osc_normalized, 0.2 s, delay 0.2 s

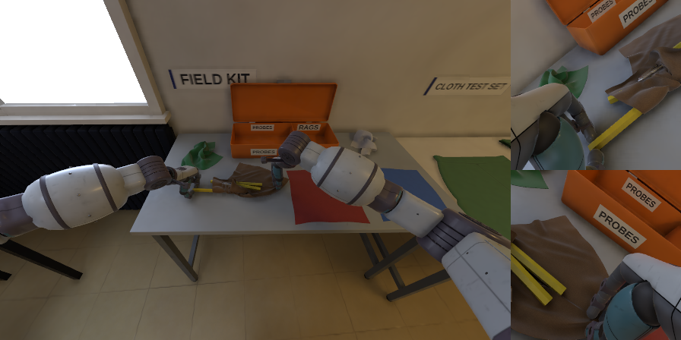R 712 -95 843, -24 -1 -97, 97 9 -24, 6, tips 21 45 153, 30 71 155, 6 71 154. L 694 268 819, -1 0 -100, -98 21 1, 3, tips 26 -41 133, 27 -72 135, 9 -56 78. Base. Head 0 45. Camera 195 0 1448, 71 0 -71, 0 -100 0

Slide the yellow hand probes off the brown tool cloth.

[0.000, 0.000, 0.000, 0.000, 0.000, 0.000, 0.87, 0.000, 0.000, 0.000, 0.000, 0.000, 0.000, 0.000, 0.000, 0.000, 0.003, 0.032, -0.001, 0.000, 0.000, 0.000, 1.00, 0.000, 0.000, 0.000, 0.000, 0.000, 0.000, 0.000, 0.000, 0.000, 0.000, 0.000, 0.000, 0.000, 0.000]
